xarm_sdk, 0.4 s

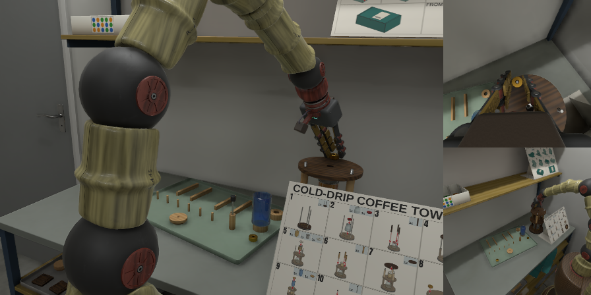R 643 -370 1115, 46 -38 -81, -64 -77 0, 27. Base. Camera -361 -225 1397, 94 17 -28, 19 -98 2
arm.set_servo_cartesian([642.5, -370.2, 1115.4, -179.9, -36.3, -39.5])
arm.set_gripper_position(175)
base.move(0.0, 0.0, 0.0)

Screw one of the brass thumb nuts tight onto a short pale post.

arm.set_servo_cartesian([642.7, -370.2, 1115.6, -179.8, -36.1, -57.4])
arm.set_gripper_position(146)
base.move(0.0, -0.1, 0.0)
